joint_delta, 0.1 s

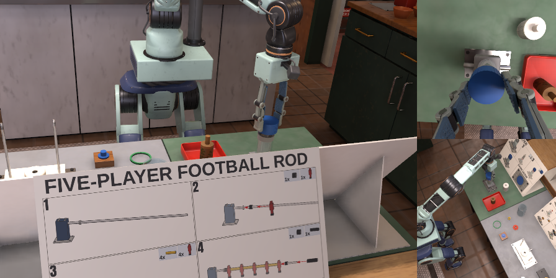R joints 7 46 42 74 -30 71 -165, 594 176 147, 0 1 -100, 35 -94 -1, 53. Torso joints 354. Camera 1568 -290 686, -83 26 -50, 26 96 7

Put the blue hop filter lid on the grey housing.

R501501498507497490502489
